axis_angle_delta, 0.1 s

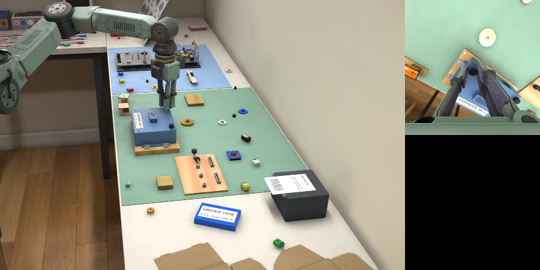R 732 111 871, 0 1 -100, 59 -81 -1, 21. Base. Camera 542 -1400 1578, 18 86 -48, 98 -19 2

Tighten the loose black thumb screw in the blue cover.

rotation: 0.00 0.00 1.00 27.5
base: 0.0 0.0 0.0
